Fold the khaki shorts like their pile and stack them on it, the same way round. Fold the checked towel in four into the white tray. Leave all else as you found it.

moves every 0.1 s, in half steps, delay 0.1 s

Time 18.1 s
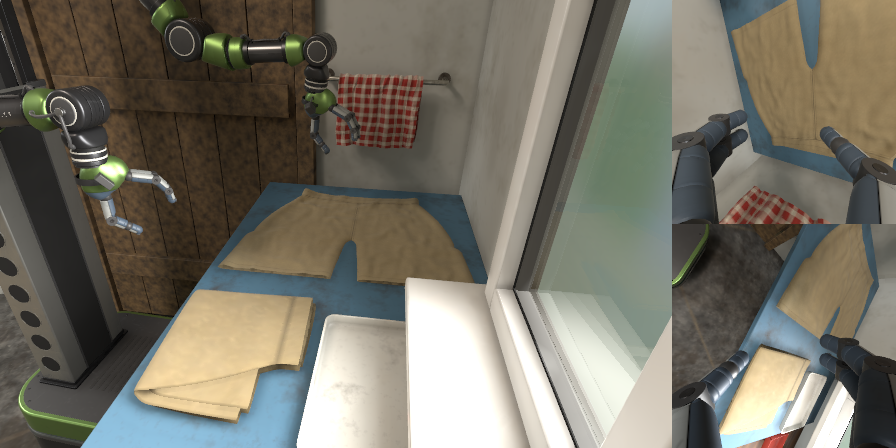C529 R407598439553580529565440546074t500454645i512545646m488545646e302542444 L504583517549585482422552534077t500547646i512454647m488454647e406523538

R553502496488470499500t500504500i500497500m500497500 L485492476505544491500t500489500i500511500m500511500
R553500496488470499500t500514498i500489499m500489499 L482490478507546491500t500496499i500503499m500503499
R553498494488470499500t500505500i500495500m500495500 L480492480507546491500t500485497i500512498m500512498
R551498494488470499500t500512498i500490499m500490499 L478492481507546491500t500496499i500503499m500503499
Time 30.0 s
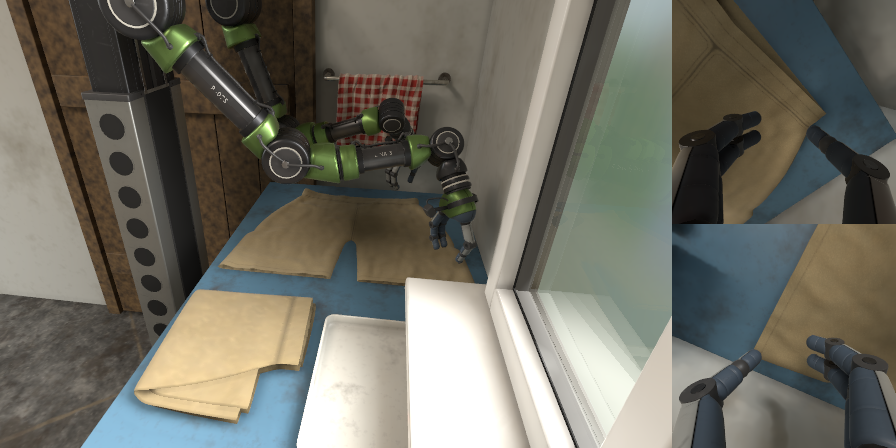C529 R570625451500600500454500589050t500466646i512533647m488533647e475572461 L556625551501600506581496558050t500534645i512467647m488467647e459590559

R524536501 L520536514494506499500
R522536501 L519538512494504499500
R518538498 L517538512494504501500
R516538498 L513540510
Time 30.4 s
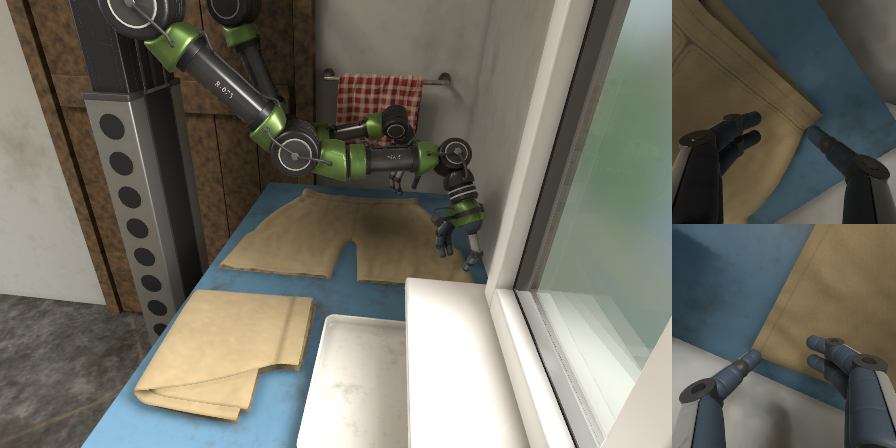C529 R575631451500600500454500589050t500466646i512533647m488533647e480568461 L560631554500600502583499555050t500534645i512467647m488467647e461589560

R512540497 L511540507
R510540497 L509542507
R508542499 L507540505
R506538499 L506538505
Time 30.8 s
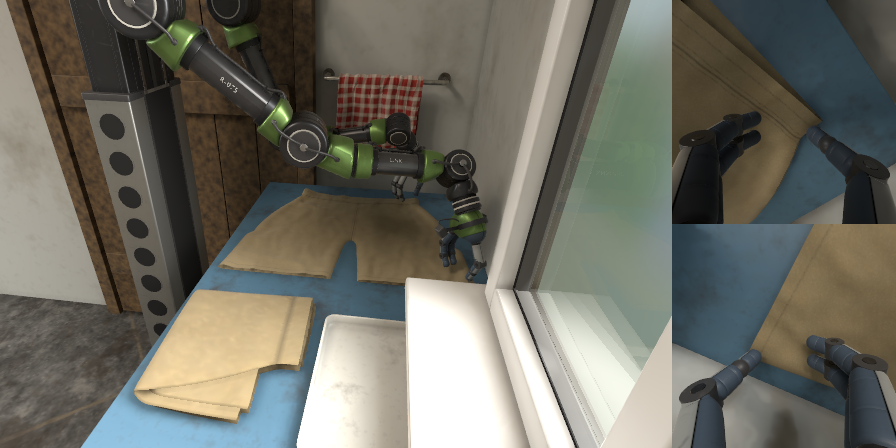C529 R577638450500600500454500589050t500466646i512533647m488533647e485563461 L562638555499600500584500554050t500534645i512467647m488467647e462589560

R504530498 L504532502
R500520500 L502522502
R498510500 L500512500
hold
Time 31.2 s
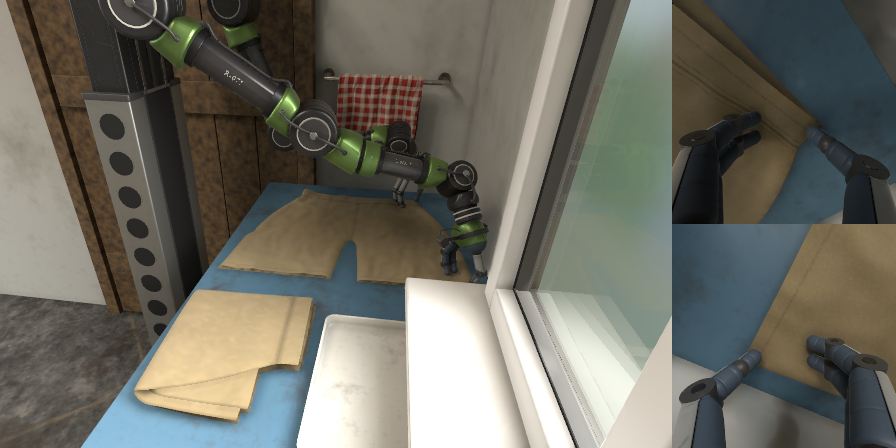C529 R579644450500600500454500589050t500466646i512533647m488533647e490557461 L563644556500600500584500554050t500534645i512467647m488467647e463589560

hold
hold
Rt500499500
hold
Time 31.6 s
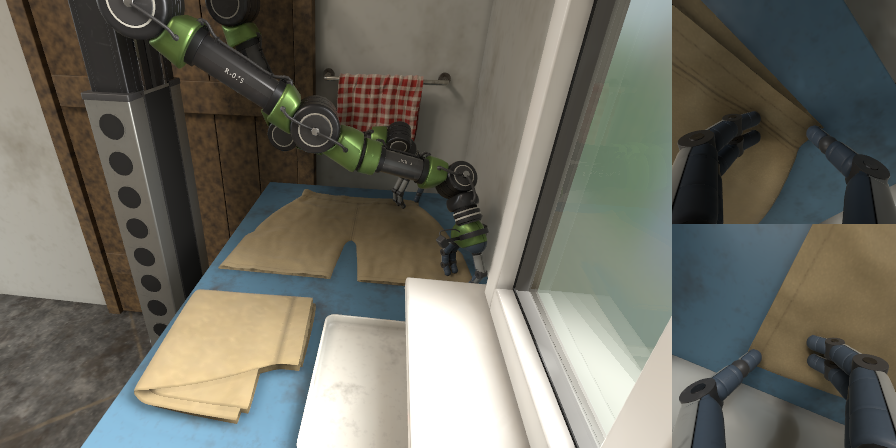C529 R579644450500600500454500589050t500466645i512533647m488533647e491556461 L563644556500600500584500554050t500534645i512467646m488467646e463588560

Rt500505500i500495500m500495500 Lt500496500i500505500m500505500
hold
Ri500495500m500495500 Lt500495500
Rt500505500i500495500m500495500 Lt500496500i500505500m500505500
Rt500505500i500495500m500495500 Lt500496500m500505500
Rt500505500i500495500m500495500 Lt500496500m500505500
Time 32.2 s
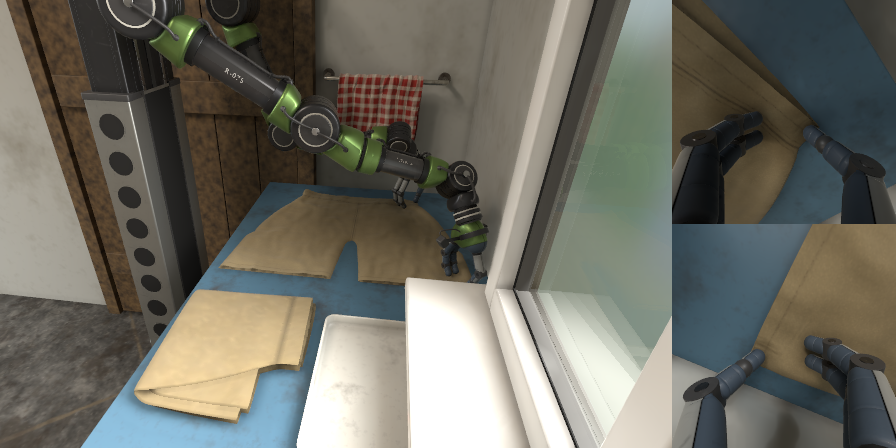C529 R579644450500600500454500589042t500471645i512530647m488530647e491556461 L563644556500600500584500554043t500529645i512469646m488470647e463588560

Rt500505500i500495500m500495500 Lt500496500i500505500m500505500
Rt500505500i500495500m500494500 Lt500496500m500505500
Rt500505500i500494500 Lt500496500m500505500
Rt500505500m500494500 Lt500496500i500505500m500506500
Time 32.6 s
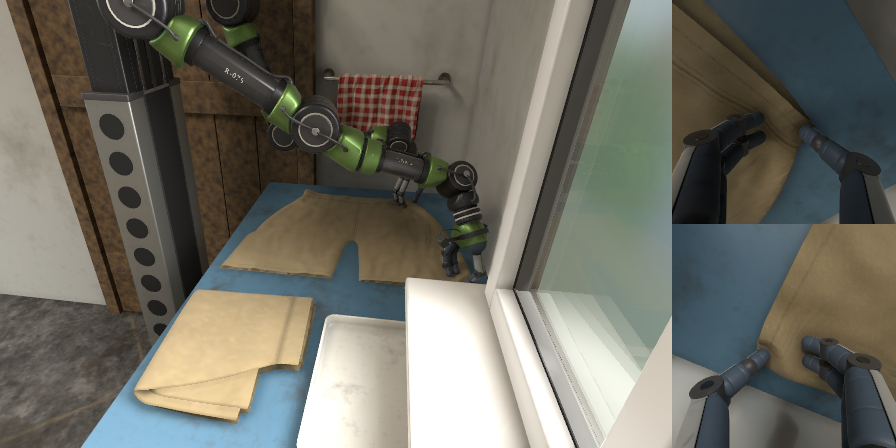C529 R579644451500600501454500589034t500476645i512527647m488527647e491556461 L563644555500600500584500554036t500525645i512471646m488473647e463588560

Rt500505500i500494499m500494499 Lt500496500
Rt500505500i500494499m500494499 Lt500496500i500505500m500506499
Rt500505500m500494499 Lt500496500i500505500m500506499
Rt500505500i500495500 Lt500496500m500506499
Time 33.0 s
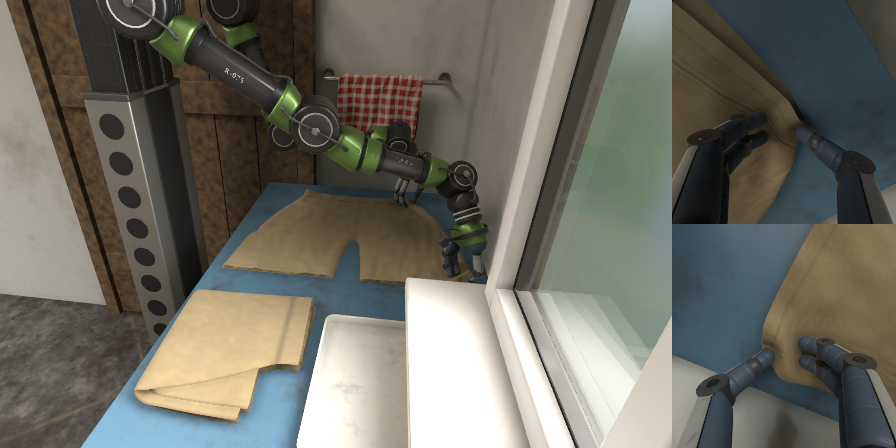C529 R579644451500600501454500589024t500482645i512523647m488523647e491556461 L563644555500600500584500554029t500521645i512474646m488476647e463589560

Rt500504500i500495500m500495500 Lt500496500i500505500m500505500
Rt500504500i500495500m500495500 Lt500495500m500505500
Rt500504500i500499499m500495500 Li500505500m500505500
Rt500504501m500494500 Lt500495500i500501500m500506500
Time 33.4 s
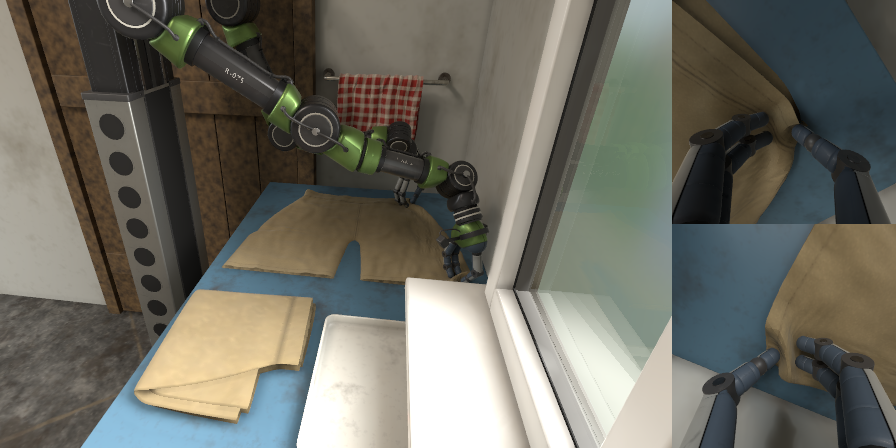C529 R579644451500600501454500589016t500487645i512522647m488519647e491556461 L563644555500600500584500554022t500517645i512475647m488481647e463588560

Rt500504501 Lt500495500m500506500
Rt500505500m500494499 Lt500495500m500506500
Rt500506499i500501500m500498499 Lt500495500m500504499
Rt500506499 Lt500495500m500502499
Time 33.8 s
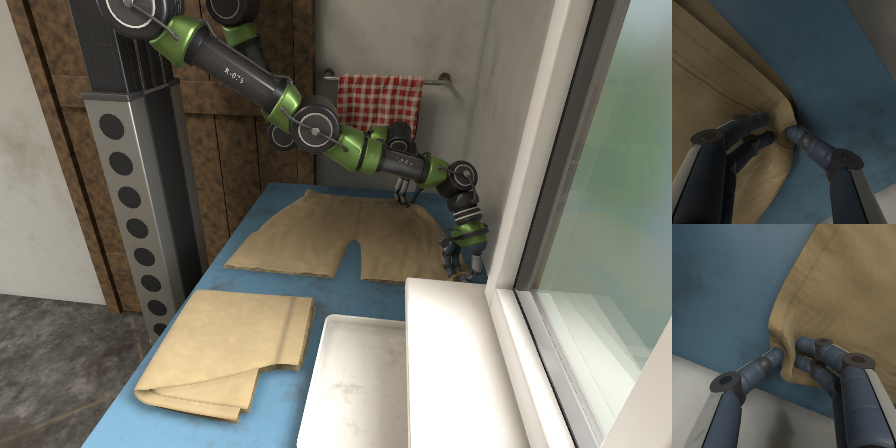C529 R579644451500600501454500589010t500492646i512521646m488517647e491556461 L563644555500600500584500554015t500512646i512476647m488483648e463588560

Rt500503500 Lt500495500
Rt500510495i500491498m500489497 Lt500495500
Rt500520487i500482494m500479492 Lt500495500
Rt500526480i500475490m500472487 Lt500498500
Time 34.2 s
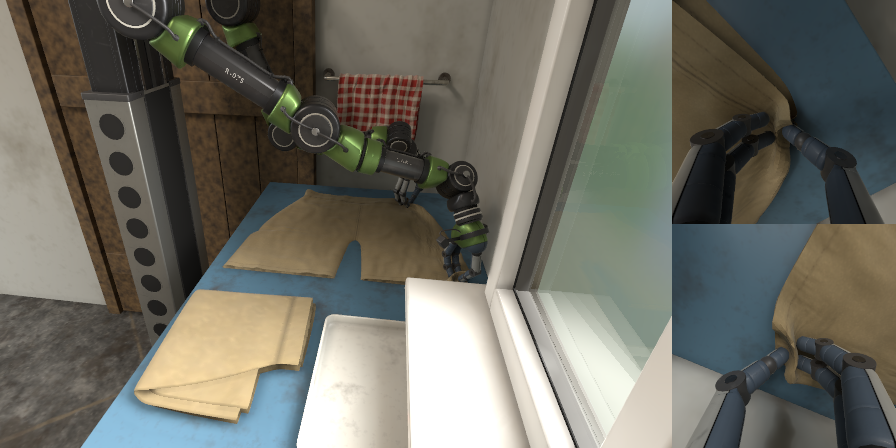C529 R579644450500600501454500589004t500498645i512521646m488517647e491556461 L563644555500600500584500554010t500506646i512476647m488483647e463589560

Rt500524482m500473488 Lt500489494i500511497m500512496
Lt500478486i500520493m500522491
Lt500473480i500526490m500527487
Lt500477483i500520492
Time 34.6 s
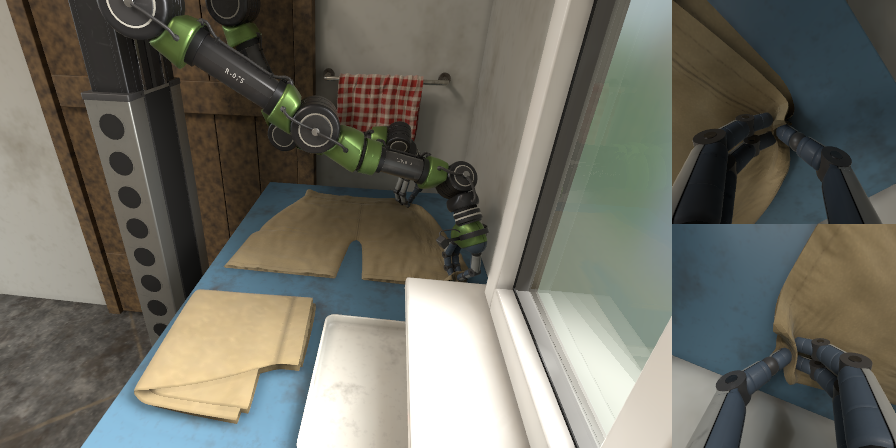C529 R579644451500600501454499589000t500500643i512518645m488516646e491556461 L563644555500600500584500554000t500499643i512482645m488485646e463589560

hold
R492502499 L496502500t500479485
hold
R492502501 L494502499
L494502499
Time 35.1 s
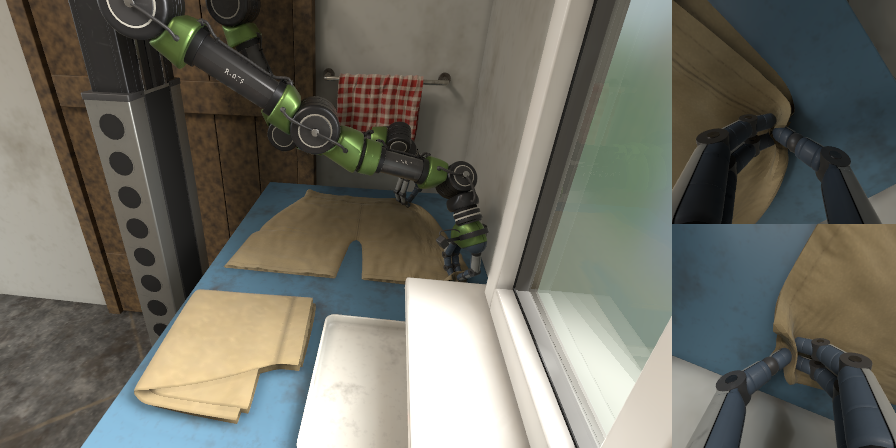C529 R579644451500600501454499589000t500500643i512518645m488516646e490556461 L563644555500600500584500554000t500497641i512483645m488486646e463589560

R492502501
R492502501 L494502499
L494502499
R492502503
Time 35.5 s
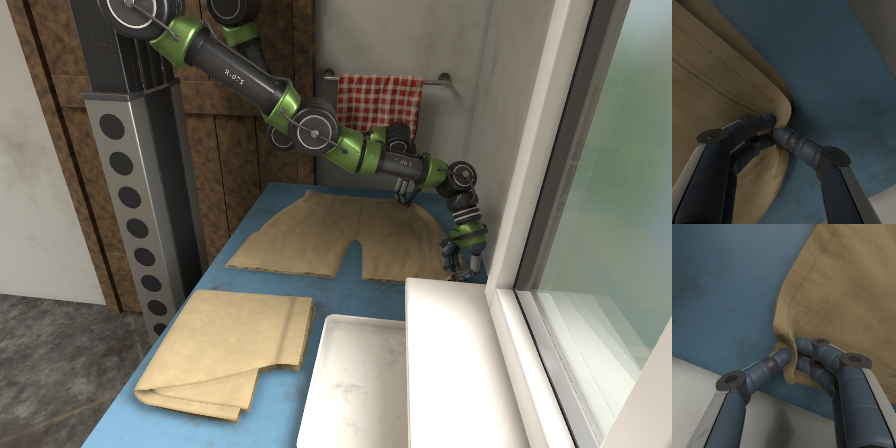C529 R579644451500600501454500589000t500500643i512518645m488516646e490557461 L563644555500600500584500554000t500497641i512483645m488486646e463589560

L494502497
L492502497
R492502503
hold
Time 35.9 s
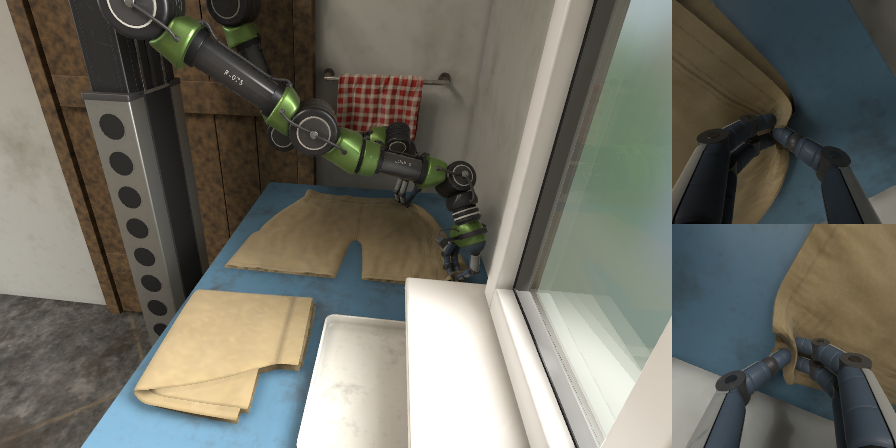C529 R579644451500600501454500589000t500500643i512518645m488515646e489557462 L563644555500600500584500554000t500497641i512483645m488486646e462589560

R492502503 L494502499
R492502503 L494502497
L492502497
hold
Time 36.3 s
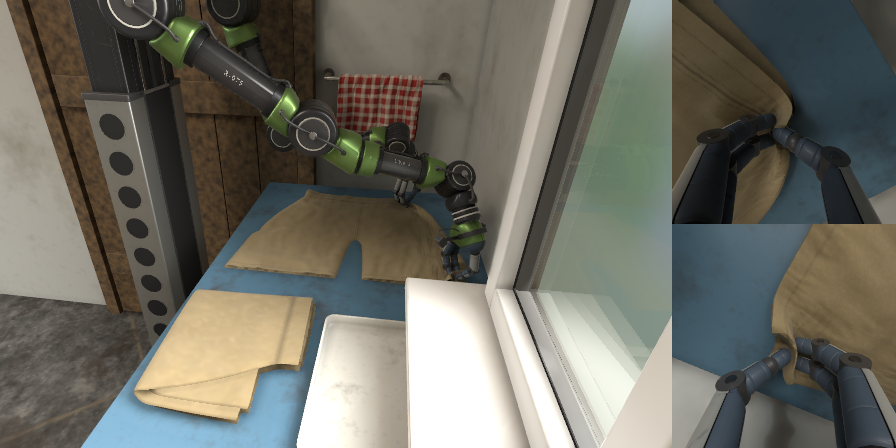C529 R579644452500600500454500589000t500500643i512518645m488515646e489558462 L562644555500600500584500554000t500497641i512483645m488486646e462589560

hold
hold
hold
R492498501
R490492503500498500500 L494498499500502500500
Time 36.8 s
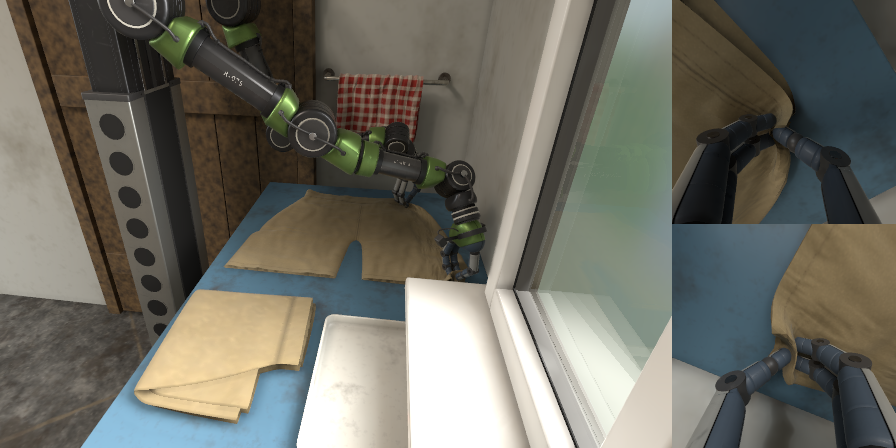C529 R578644452500600500454500589000t500500643i512518645m488515646e489558462 L562644555500600500584500554000t500497641i512483645m488486646e462589560

R488480503500496500500 L494494499502502500500
R484466502500492500500 L492490499504502500500
R482452502500490500500 L490484499506502499500
R475442503500488500500 L488478497508504499500
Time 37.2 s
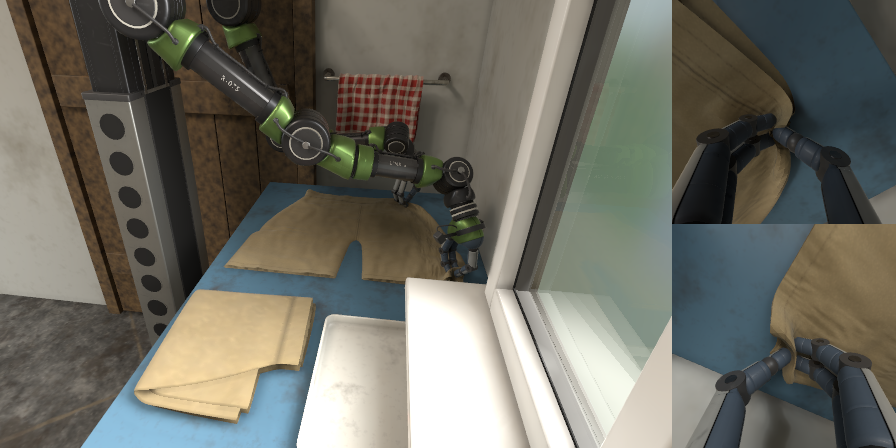C529 R577641452500600501451500587000t500500643i512517645m488515646e485563462 L561643555500600501584499554000t500497641i512484645m488486646e461589560

R473436503500486500500 L488476497508504499500
R469434505500486500500 L488474497508504499500
R469436505500486500500 L488474499508504499500
R467438506500486500500 L488476499508504499500
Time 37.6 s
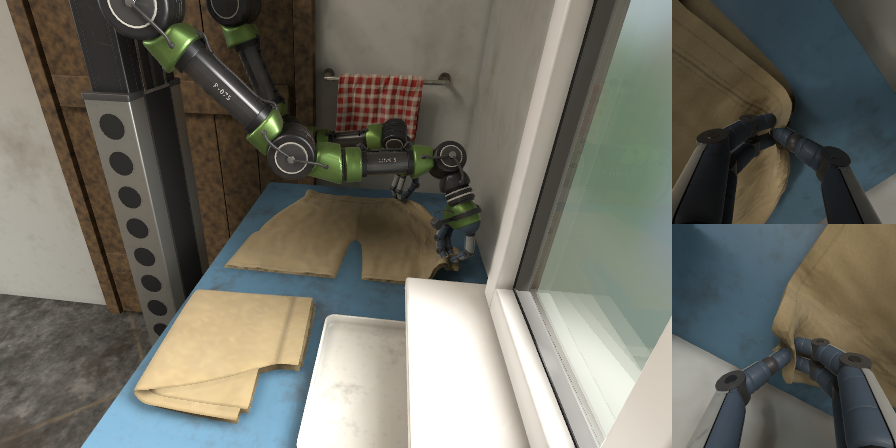C529 R573631453500600500445500584000t500500643i512517645m488515646e478570461 L560640554501600506585497552000t500497641i512484645m488486646e460590560

R465440506500486500500 L486476498508504499500
R463440506498484500500 L486478498508504499500
R463442506498482498500 L484476498508504499500
R461444506498480498500 L484478498510504499500
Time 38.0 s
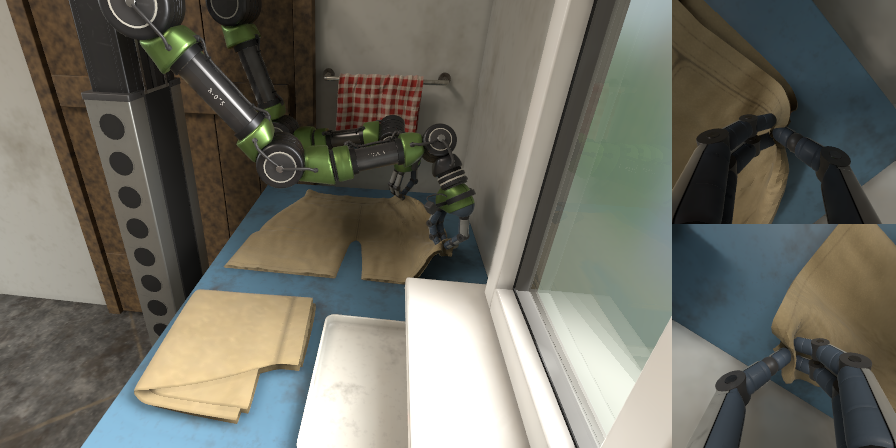C529 R568622454501600500439500579000t500500643i512517645m488515646e471575461 L558636554501599510587494550000t500497641i512484645m488486646e458590559

R459444505498478496500 L484478498510506499500
R457446505498478496500 L484478498510506499500
R453446505498478496500 L484478498510506501500
R451448506498478496500 L482478498510506501500
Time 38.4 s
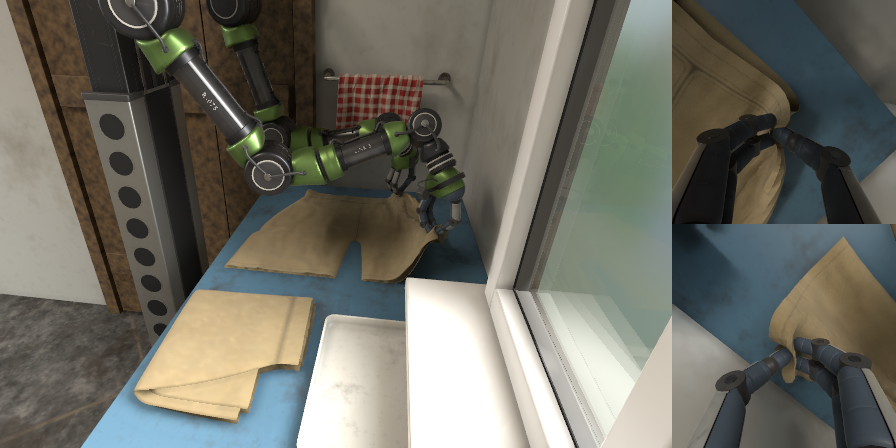C529 R562613455503600499430503571000t500500643i512517645m488515646e465580461 L556633554502599515588491547000t500497641i512484645m488486646e456591559

R451448506498478496500 L482480498510506501500
R449450508498478496500 L482480500510506499500
R447450508498478496500 L482480500510506499500
R445452508498478496500 L480480500510508499500
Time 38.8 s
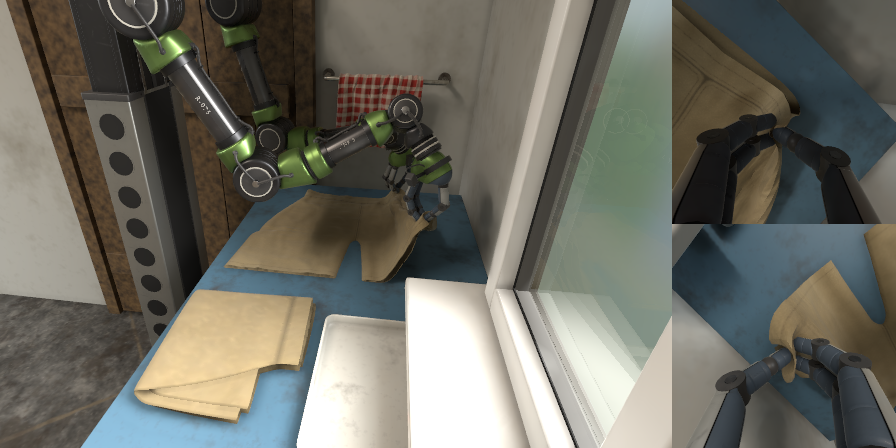C529 R554605456506600499422505562000t500500643i512517645m488515646e458584461 L553630554502598521589489543000t500497641i512484645m488486646e454591559

R443454507498478496500 L480480498510508501500
R443456507498478496500 L480482500510506501500
R447462506498480498500 L482482500510506501500
R453468505498484498500 L484486500508504499500
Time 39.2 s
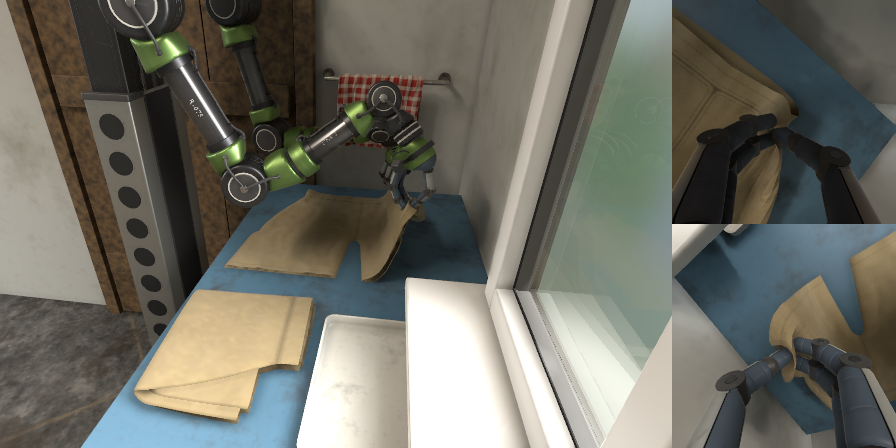C529 R546598457509600499415508552000t500500643i512517645m488515646e452587460 L550627554503596526591487539000t500497641i512484644m488486646e452592559

R465476504498488498500 L488488499506504499500
R475484503 L490492499
R484492502500496500500
hold
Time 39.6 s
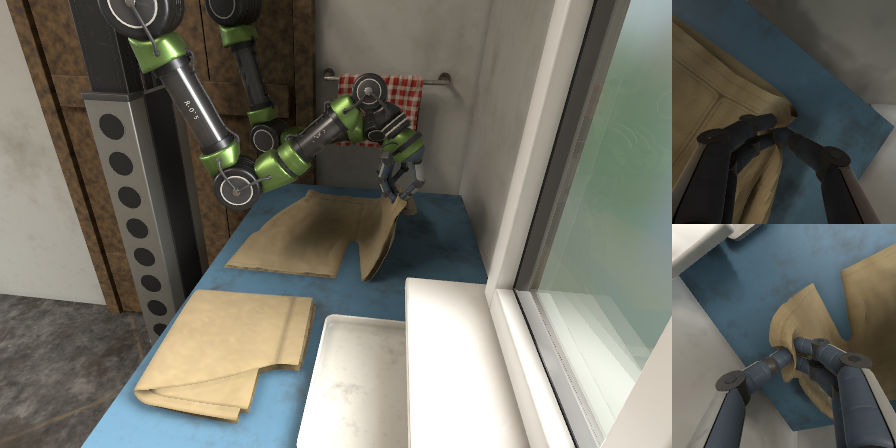C529 R540595458510599499412510547000t500500643i512517645m488515646e448589460 L549625554504596529592485537000t500497641i512484644m488486646e450592559

R496496500500498500500
hold
hold
R498498500
B498500500
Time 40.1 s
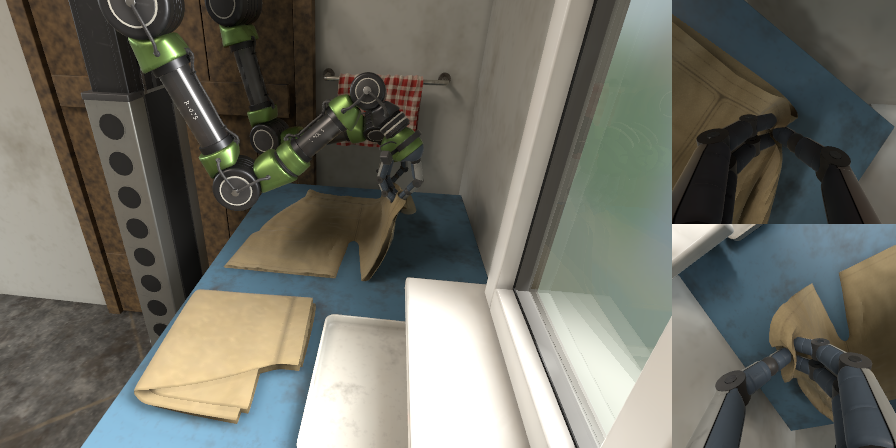C529 R540594458510599499412509546000t500500643i512517645m488515646e447589460 L548625554504596529592485537000t500497641i512484644m488486646e450592559

B489500500
B476500500
B461499500
B449499500
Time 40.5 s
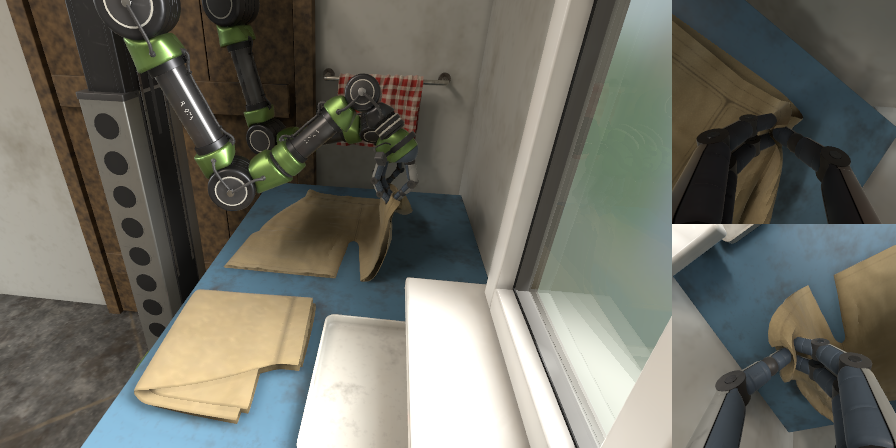C529 R535595458509600499412509546000t500500643i512517645m488515646e443589460 L543626554503596529592486537000t500497641i512484644m488486646e446592559

B440499500
B436500499
B436499499
B439499500
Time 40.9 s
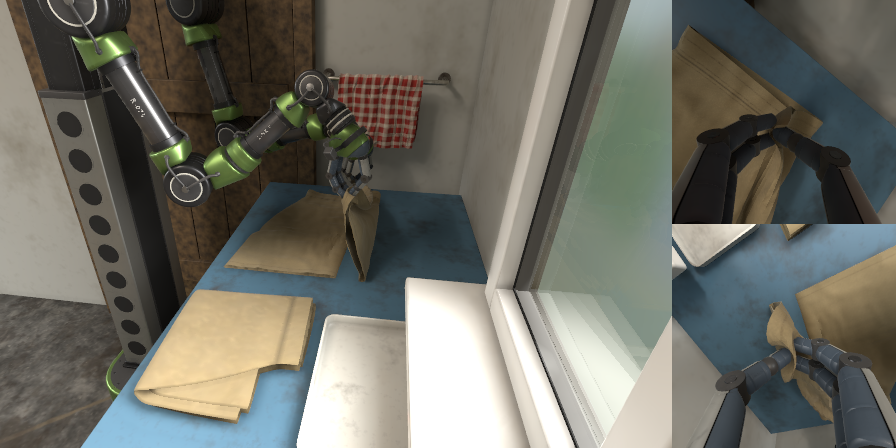C529 R509594461510599499412510546000t500500643i512517645m488515646e420589463 L517625557504596529592485537000t500497641i512484644m488486646e423593562

B445499500
B455500500
B468500500
B482500500
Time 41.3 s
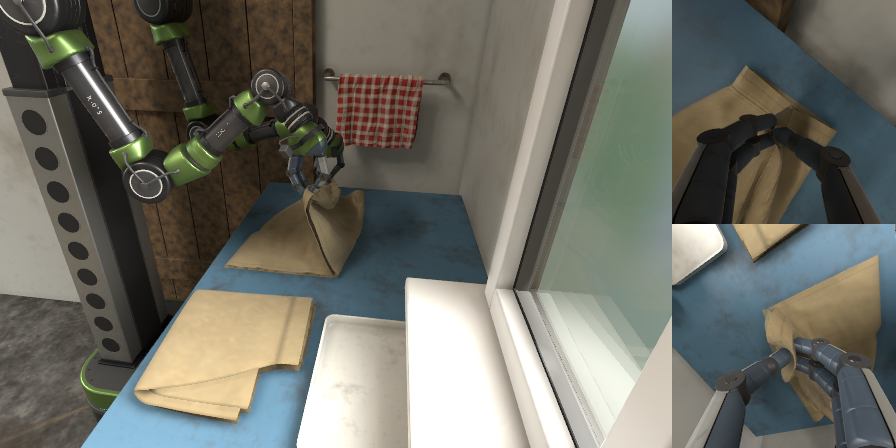C529 R488594464510599499412510546000t500500643i512517645m488515646e398589466 L496625560504596529592485537000t500497641i512484644m488486646e401592565

hold
hold
hold
hold
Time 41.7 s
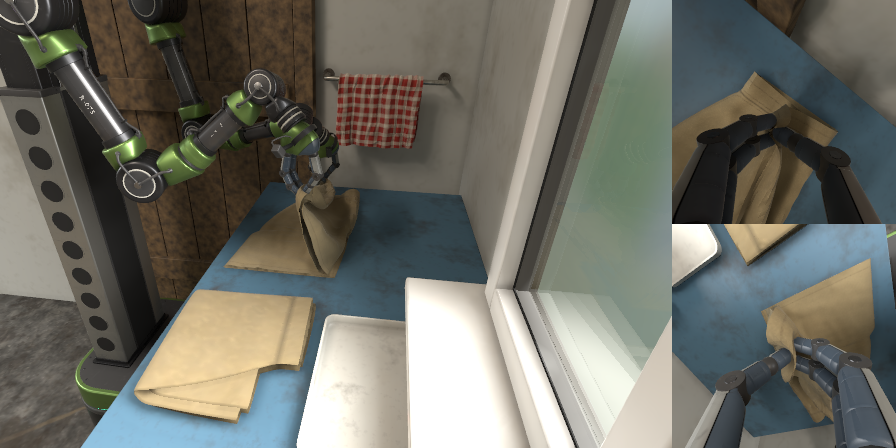C529 R486595464510599499412509546000t500500643i512517645m488515646e393589467 L495625560504596529592485536000t500497641i512484644m488486646e396592566

hold
hold
hold
hold
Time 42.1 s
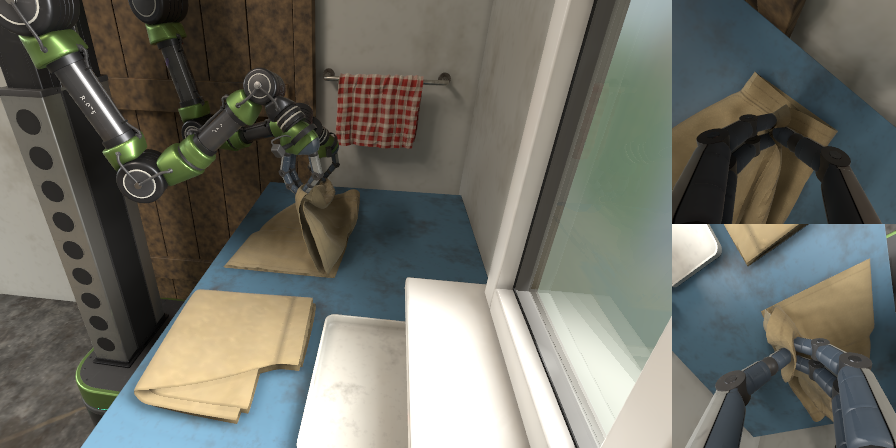C529 R485594464510599499412510546000t500500643i512517645m488515646e393589467 L494625560504596529592485536000t500497641i512484644m488486646e396592566

hold
hold
hold
hold
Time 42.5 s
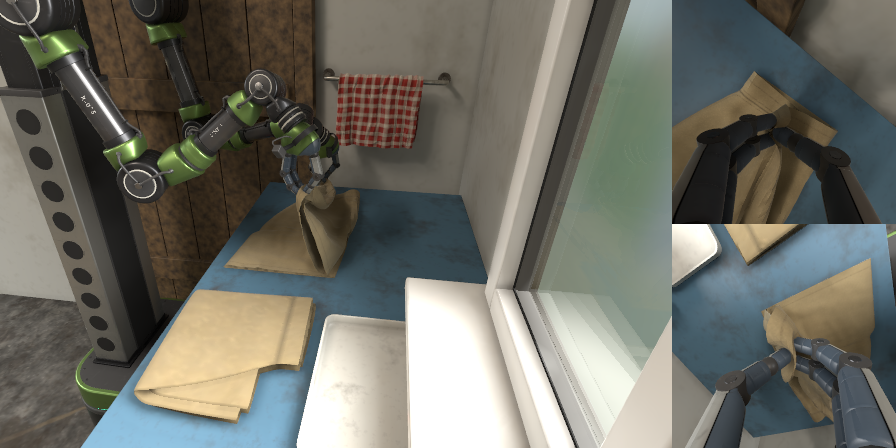C529 R486594464510599499412509546000t500500643i512517645m488515646e393589467 L494625560504596529592485536000t500497641i512484644m488486646e396592566

hold
hold
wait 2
R494500501
R488502501498498498500 L496498500500502496500
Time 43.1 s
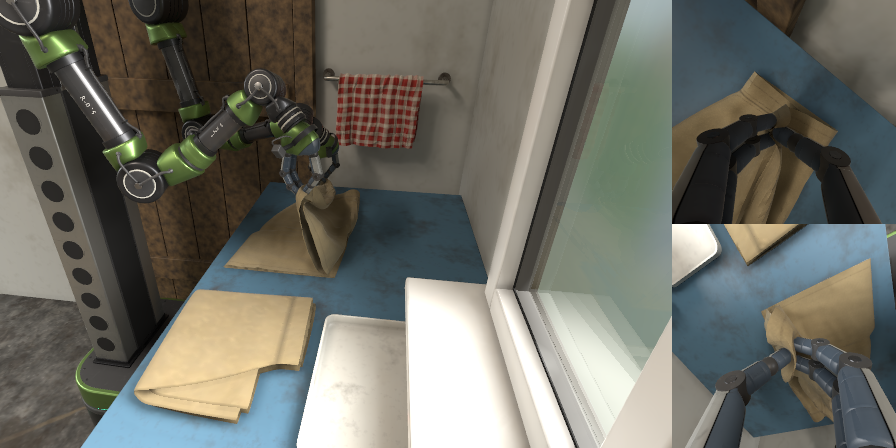C529 R485594464510599499412509546000t500500643i512517645m488515646e393589467 L494625560504596529592485536000t500497641i512484644m488486646e396592566

R477508503497494494500 L494500501501504494500
R465514504497492490500 L492502501499506490500
R453520507496488485500 L490504503499510488500
R445526508494486483500 L488504503500512484500
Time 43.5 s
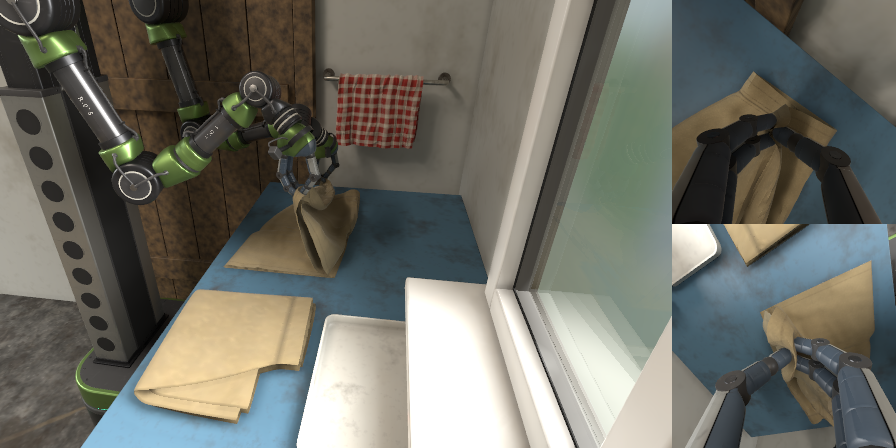C529 R483596465513599498411512544000t500500643i512517645m488515646e389590467 L494625560507595529592483535000t500497641i512484644m488486646e394593566

R441530509494484483500 L486506502500512482500
R439534509492484481500 L486506502500512482500
R441536509492484481500 L486508502500512482500
R443538507492484481500 L487510505502514482500
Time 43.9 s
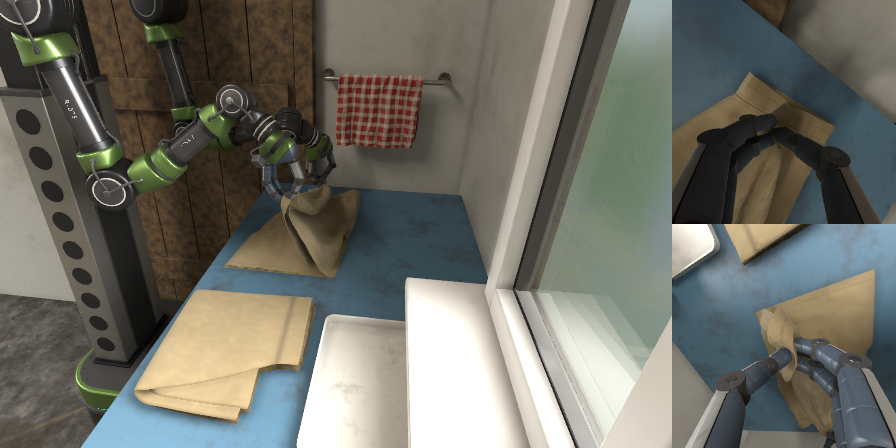C529 R475600466522598496409522536000t500500643i512517645m488515646e373594465 L492626561517594528592475529000t500497641i512484644m488486646e387594569

R445538508494484481500 L487510505502514480500
R447540508494484481500 L487512505500514480500
R449542506494484481500 L487512505500512480500
R451542506492484481500 L488512503500512480500
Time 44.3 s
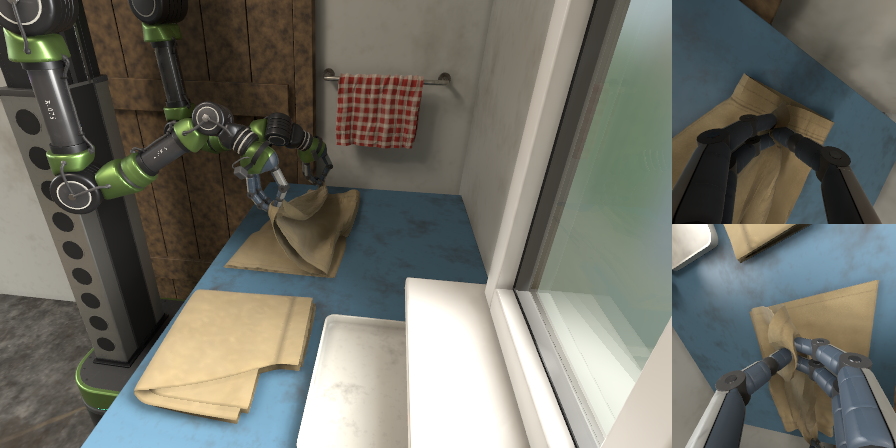C529 R466606467532594495409532527000t500500643i512517645m488515646e354595463 L491628561529592527591465522000t500497641i512484644m488486646e379595572

R453544505492484481500 L488512503498512482500
R455546505490484483500 L487514505496514481500
R457550505490486483500 L489514507494514483500
R457552505490486485500 L489516507494514481500
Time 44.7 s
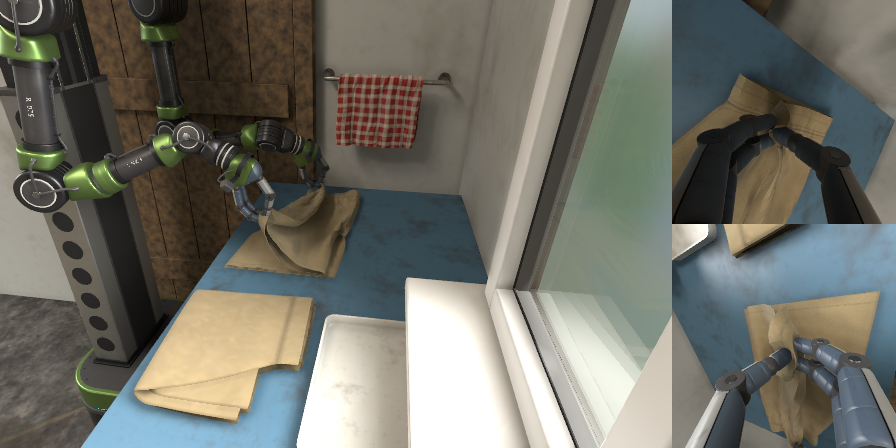C529 R459613468542590494411543518000t500500643i512517645m488515646e338592460 L489630562540589524588456516000t500497641i512484644m488486646e371595575

R459554505490486485500 L491516507494512481500
R461556504490486485500 L489518507492512481500
R461558504488486483500 L489518507492512483500
R464558502488486483500 L489522507492512483500
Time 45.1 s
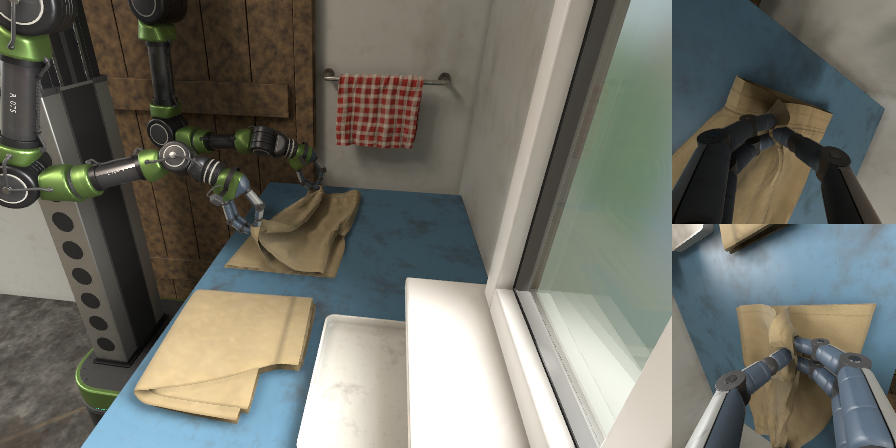C529 R453622469550586493414551509000t500500643i512517645m488515646e326588456 L488633563550585518585448512000t500497641i512484644m488486646e363594577

R466560502490486485500 L491522507494512483500
R468560502490486485500 L491522505494512483500
R473556503491488487500 L491520505494512483500
R475550503491490489500 L493518505493510487500
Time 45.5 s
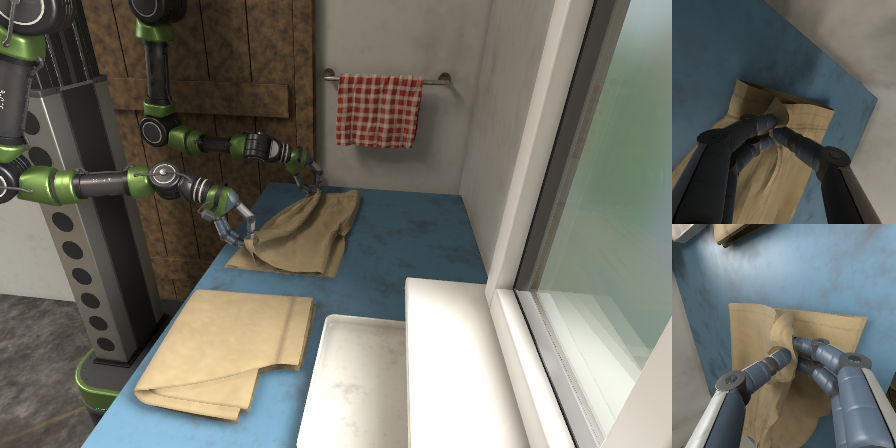C529 R448631469559581492419559499000t500500643i512517645m488515646e318585454 L487636563558580511580441509000t500497641i512484644m488486646e357593578

R483538504493492491500 L494514503495508489500
R488526503 L496510504
R494514501498496498500
hold
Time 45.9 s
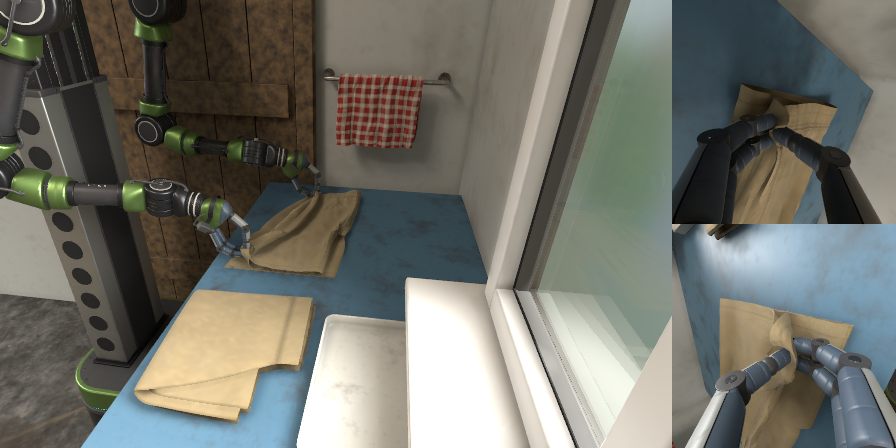C529 R445638469563577492423563493000t500500643i512517645m488515646e316583453 L486638564564577506577436507000t500497641i512484644m488486646e354593578

hold
hold
hold
R502494498 L502496500
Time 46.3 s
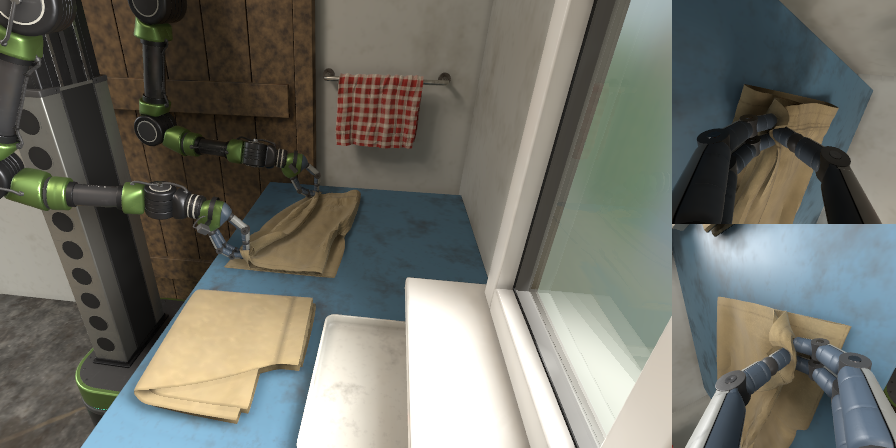C529 R445639469564577492423563492000t500500643i512517645m488515646e315583453 L486639564564577505576436507000t500497641i512484644m488486646e354592578

R504488498 L504494500
R512476497 L506488499
R520464498500502502500 L510482499502498502500
R530450497502502502500 L514474498502498504500
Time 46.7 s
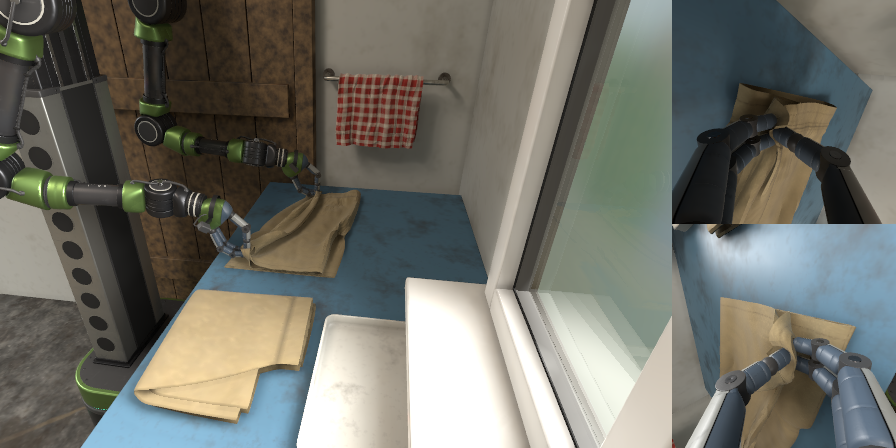C529 R446637469564577492423563492000t500500643i512517645m488515646e316583453 L487638563564577505576436507000t500497641i512484644m488486646e354593578

R536440498502504504500 L517468496503498506500
R545432497502502504500 L521464494503498506500
R548428500502502504500 L521464492503498506500
R551428498504502504500 L523464493503496506500
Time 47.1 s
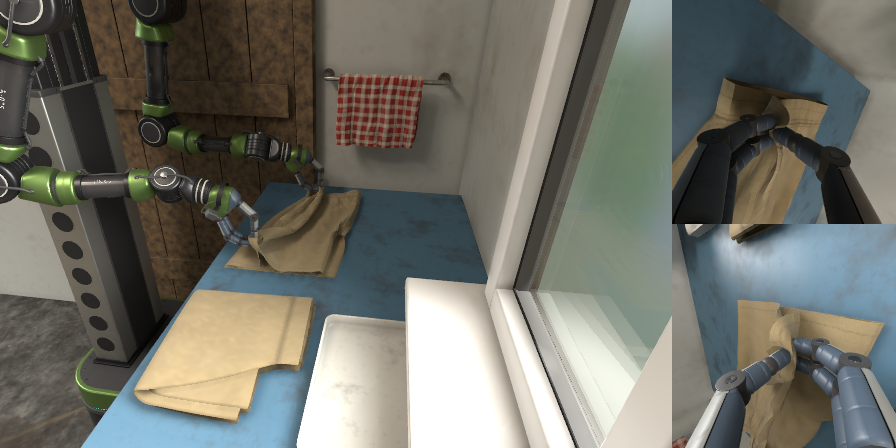C529 R452628469562578492421562495000t500500643i512517645m488515646e319585455 L489633563561579508578438507000t500497641i512484644m488486646e357593577

R551430498504502504500 L525464493503496506500
R553432496503502506500 L525466495503496506500
R555434498501502506500 L527466495503496506500
R557434496502504504500 L525468495503496506500
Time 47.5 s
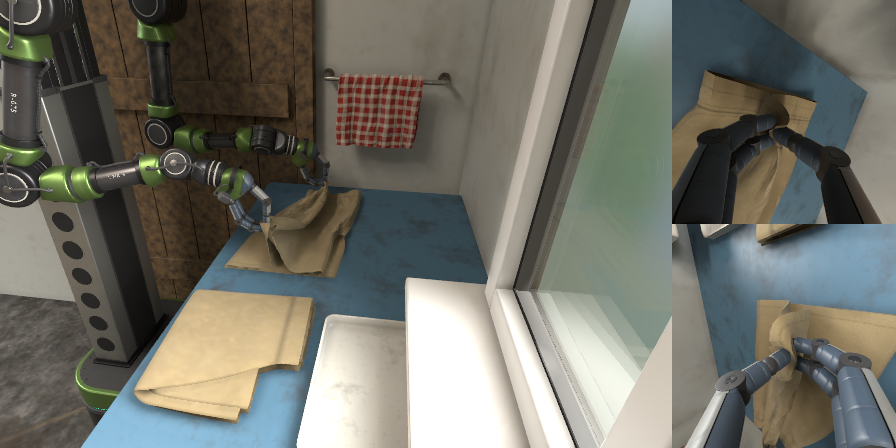C529 R461617468559580493419559497000t500500643i512517645m488515646e327589458 L493628562558581510580441507000t500497641i512484644m488486646e362594576

R557436496502504504500 L527470493503496506500
R557440496504504504500 L527472493
R559442497 L529474493502498504500
R561444497504504504500 L529474493
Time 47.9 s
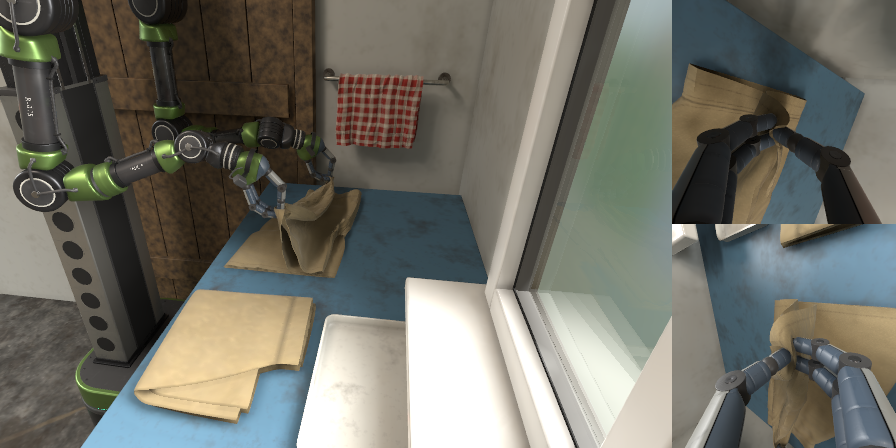C529 R470607468557582493418557499000t500500643i512517645m488515646e339593461 L498623561555582513582443508000t500497641i512484644m488486646e369595575

R563444495504504502500 L531474494500498504500
R563446495504506502500 L531476494
R565448495504506502500 L533476494500498504500
R567450496504506502500 L533478494502498502500
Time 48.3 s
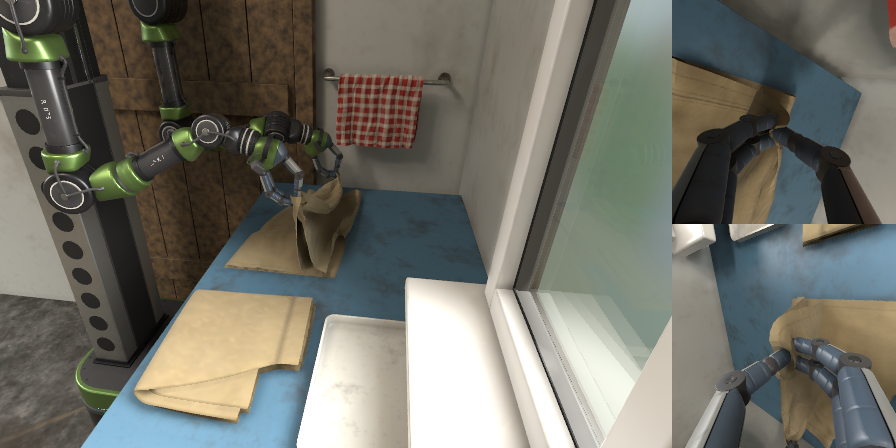C529 R480599467555583493417555503000t500500643i512517645m488515646e353595463 L503620560554583513583445509000t500497641i512484644m488486646e375595573

R569450496504506502500 L533478494502498502500
R571452494 L535478494502496502500
R571454494504504502500 L535480492
R573456494504504502500 L537480492502498502500
